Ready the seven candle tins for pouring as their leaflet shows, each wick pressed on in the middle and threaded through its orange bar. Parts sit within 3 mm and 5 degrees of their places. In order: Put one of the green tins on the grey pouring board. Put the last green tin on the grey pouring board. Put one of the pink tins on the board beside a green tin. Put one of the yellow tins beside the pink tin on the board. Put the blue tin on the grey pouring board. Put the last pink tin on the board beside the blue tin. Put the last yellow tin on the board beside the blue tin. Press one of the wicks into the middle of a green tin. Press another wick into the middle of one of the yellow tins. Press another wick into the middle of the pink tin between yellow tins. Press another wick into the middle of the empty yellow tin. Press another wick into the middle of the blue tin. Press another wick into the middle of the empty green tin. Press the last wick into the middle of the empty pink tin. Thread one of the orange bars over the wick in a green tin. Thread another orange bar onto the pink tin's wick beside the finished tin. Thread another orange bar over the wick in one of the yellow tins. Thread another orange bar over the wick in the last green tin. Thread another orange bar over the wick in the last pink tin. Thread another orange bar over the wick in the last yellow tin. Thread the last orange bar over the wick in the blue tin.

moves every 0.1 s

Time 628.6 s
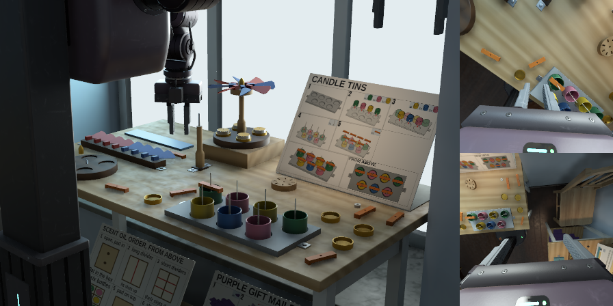C518 R582547572500600500576500435110e524468522 L467625668500600501600500494026e406527699

L469504516500482500500e468502502
L470507515500483500500
L471510513500483500500
L471513511500482500500
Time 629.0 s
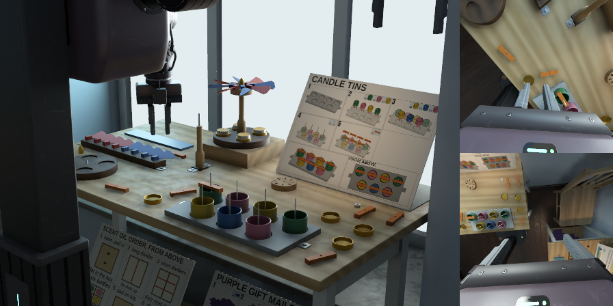C518 R582547572500600500576500435110e524468522 L454628675500600500598500521026e391528699

L471515509500482500500
L472517508500483500500
L473519507500483500500
L474520505500482500500
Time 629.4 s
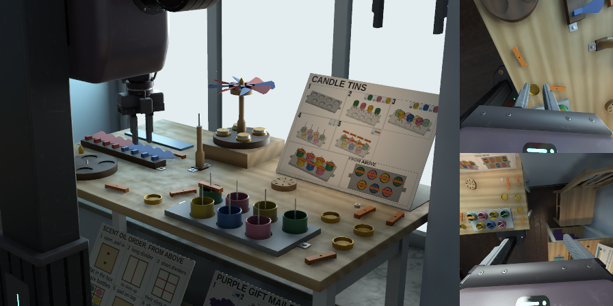C518 R582547572500600500576500435110e524468522 L442635678500600500588500547026e379532697

L475522504500482500500
L477523504500483500500
L479525503500483500500
L480526503500483500500
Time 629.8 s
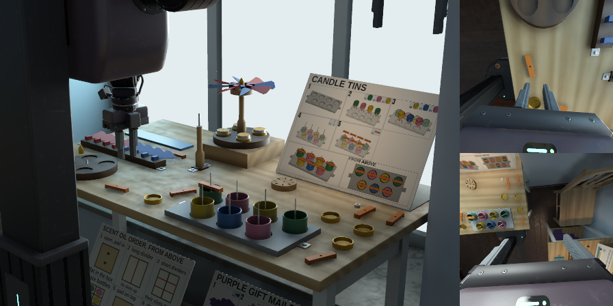C518 R582547572500600500576500435110e524468522 L432646680499600500572500569026e372535694

L482525502500483500500
L485523502501485500500
L489518502501489500500
L493512501500493499500
